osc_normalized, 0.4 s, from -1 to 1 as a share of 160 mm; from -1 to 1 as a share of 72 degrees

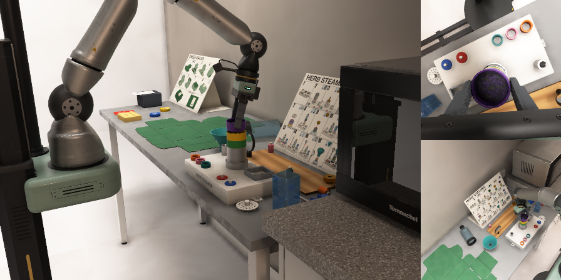R 478 -117 181, -26 3 -96, 34 94 -6, 58. Base. Camera -117 -1217 491, 40 87 -28, 90 -43 -4

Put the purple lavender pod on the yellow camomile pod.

[-0.003, 0.002, -0.064, -0.009, 0.001, 0.000, 0.18, 0.000, 0.000, 0.000]
